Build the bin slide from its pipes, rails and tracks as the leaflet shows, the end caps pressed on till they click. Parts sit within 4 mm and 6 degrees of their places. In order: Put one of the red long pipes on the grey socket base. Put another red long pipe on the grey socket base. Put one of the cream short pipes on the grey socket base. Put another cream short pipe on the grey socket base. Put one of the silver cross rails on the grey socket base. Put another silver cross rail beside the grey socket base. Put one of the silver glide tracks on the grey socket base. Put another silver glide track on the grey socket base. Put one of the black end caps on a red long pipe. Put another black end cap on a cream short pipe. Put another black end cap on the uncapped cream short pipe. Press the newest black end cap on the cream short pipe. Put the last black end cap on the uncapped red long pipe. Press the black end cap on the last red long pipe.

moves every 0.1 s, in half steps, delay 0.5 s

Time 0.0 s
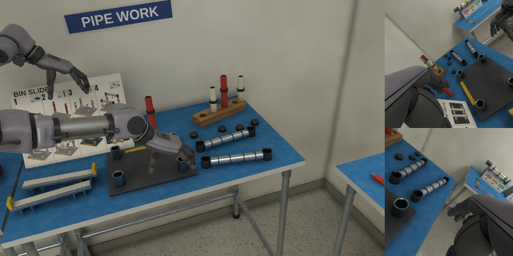C532 R471649434500600500596500528096t515488623i526605624m505606625r484606622l460602603e395569372 L386608490500600500404500471096t515512623i526395624m505394625r484394622l460398603e284578474

hold
R511494485498504499500
R524486463496508499500
R538476441493512500500
R547466425491518499500
R547460415490520497500
R543458413490520497500
R540452408490520497500
R532450412491520499500
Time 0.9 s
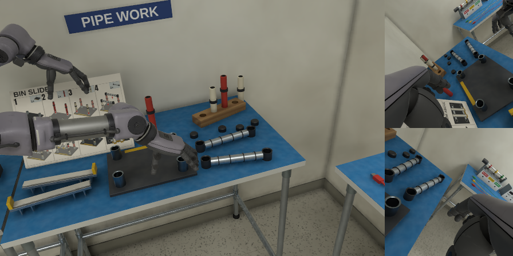C532 R476646427500600497597501523096t515488623i526605624m505606625r484606622l460602603e394571369 L386608490500600500404500471096t515512623i526395624m505394625r484394622l460398603e284578474

R526446410491520499500
R520446411491520499500
R513442413491520499500
R507436411492522497500
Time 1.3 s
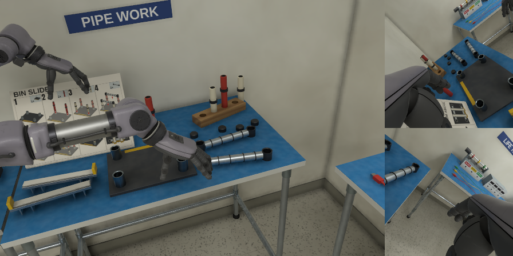C532 R485637408501600490600500508096t515488623i526605624m505606625r484606622l460602603e394575363 L387608490500600500404500471096t515512623i526395624m505394625r484394622l460398603e284578474

R499436416494520498500
R493436418494520498500
R490442431494518498500
R489456447496514499500
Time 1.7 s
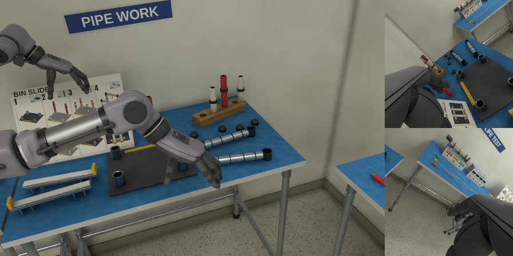C532 R489625388500599484600499493096t515488623i526605624m505606625r484606622l460602603e394578355 L386608490500600500404500471096t515512623i526395624m505394625r484394622l460398603e284578474

R492474470
R498488486
hold
hold
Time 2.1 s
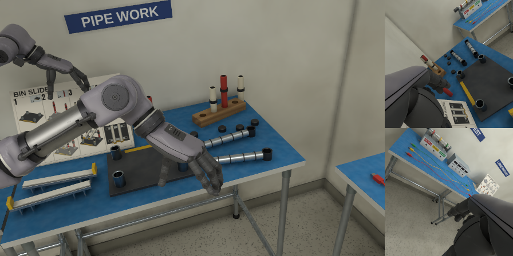C532 R488611371500598481598496479096t515488623i526605624m505606625r484606622l460602603e392581347 L387608490500600500404500471096t515512623i526395624m505394625r484394622l460398603e284578474

hold
B501499501
B502497503
B504494505
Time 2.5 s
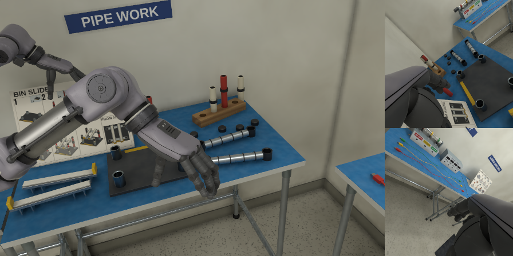C532 R487608367499598480597496476096t515488623i526605624m505606625r484606622l460602603e393581345 L386608490500600500404500471096t515512623i526395624m505394625r484394622l460398603e284578474

R500500500 B507491507
B510488510
B512484513
B514481516
B516479518
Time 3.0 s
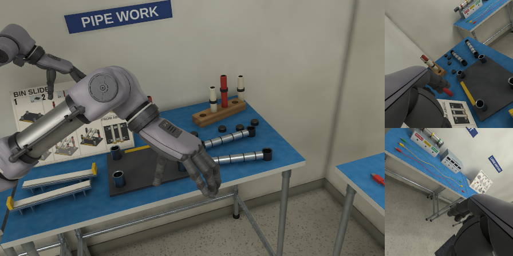C532 R488608368499598480597496477096t515488623i526605624m505606625r484606622l460602603e394581344 L387608490500600500404500471096t515512623i526395624m505394625r484394622l460398603e284578473

B518476521
B520474523
B523470526
B525468527
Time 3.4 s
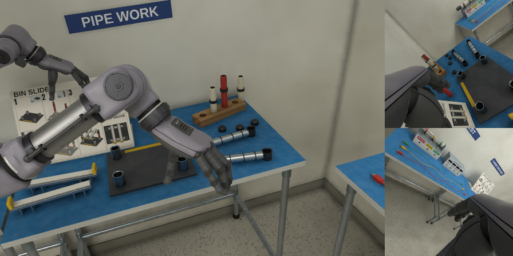C532 R495608369500598480598496480096t515488623i526605624m505606625r484606622l460602603e402581342 L389608487500600500406500467096t515512623i526395624m505394625r484394622l460398603e287578466

B527466530
B529464532
B530461534
B532458536
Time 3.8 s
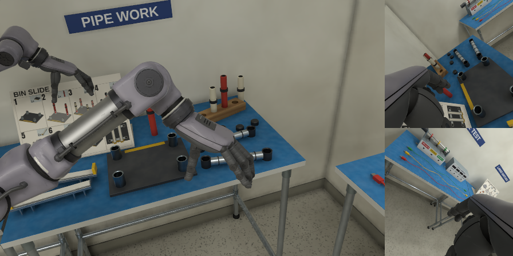C532 R507608372501598480599496487096t515488623i526605624m505606625r484606622l460602603e416581340 L394608483500600500408500461096t515512623i526395624m505394625r484394622l460398603e293578456

B534457537
B536455540
B538453542
B539451542
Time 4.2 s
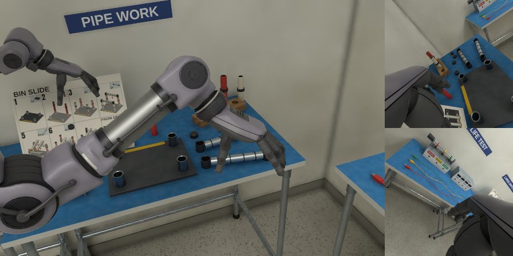C532 R524608379503598480600496497096t515488623i526605624m505606625r484606622l460602603e436581337 L400608478500600500412500452096t515512623i526395624m505394625r484394622l460398603e303578441

B541449544
B542447547
B542447547
B544446548
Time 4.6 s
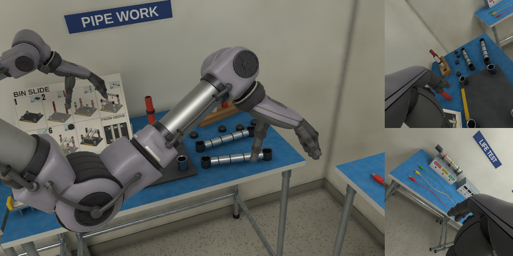C532 R544608389506598480600496508096t515488623i526605624m505606625r484606622l460602603e461581337 L409608473500600500418500442096t515512623i526395624m505394625r484394622l460398603e317578424

B545444548
B546443549
B547442551
B547442552
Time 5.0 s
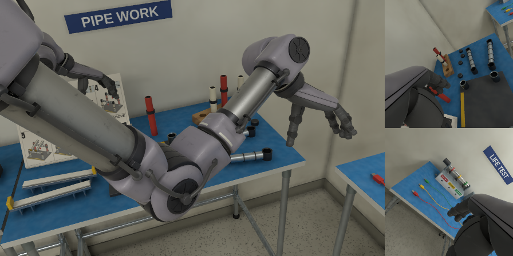C532 R565608403508598481597496522096t515488623i526605624m505606625r484606622l460602603e490581341 L420608468500600500427500432096t515512623i526395624m505394625r484394622l460398603e335578407

B549440553
B549440553
B548441552
B548441552
